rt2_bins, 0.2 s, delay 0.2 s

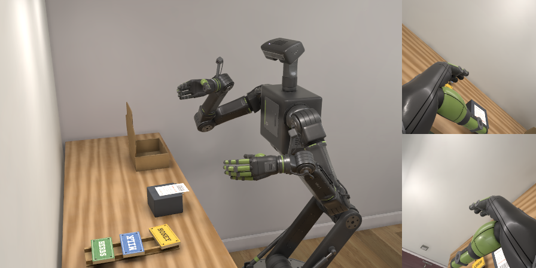R 448 43 418, 36 93 2, 93 -36 -2, 96, tips 15 -12 123, 21 106 124, 4 106 125, -13 107 122, -28 104 102. L 384 417 251, 61 -78 -14, -79 -61 -8, 96, tips 15 12 123, 21 -106 124, 4 -106 125, -13 -107 122, -28 -104 102. Base. Camera 820 1799 840, -21 -92 -32, -97 23 -2

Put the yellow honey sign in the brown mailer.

0 128 129 128 128 128 128 0 128 128 128 128 128 128 128 128 128 128 128 128 128 128 128 128 129 128 128 128 128 0 128 128 128 128 128 128 128 128 128 128 128 128 128 128 128 152 171 139
